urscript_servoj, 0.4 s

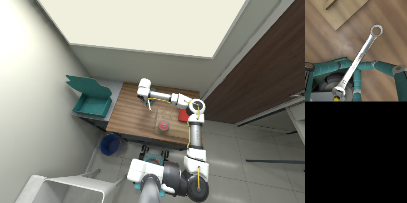R joints 102 2 -92 90 96 -91 -25, 545 156 100, 3 -6 -100, -39 92 -6, 9, tips 0 -15 199, 6 6 197, -5 6 198. Torso joints 301. Camera 108 13 968, 47 11 -87, 23 -97 0
servoj([1.7827, 0.0263, -1.6141, 1.5750, 1.6762, -1.5873, -0.4327])
rq_move(242)
set_thumb([0.000, -0.015, 0.199])
set_index([0.006, 0.006, 0.197])
set_middle([-0.005, 0.006, 0.198])
set_torso([0.301])

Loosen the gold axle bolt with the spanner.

servoj([1.7757, 0.0122, -1.6158, 1.5448, 1.6709, -1.5856, -0.4483])
rq_move(255)
set_thumb([0.000, -0.006, 0.196])
set_index([0.002, 0.001, 0.195])
set_middle([0.000, 0.000, 0.195])
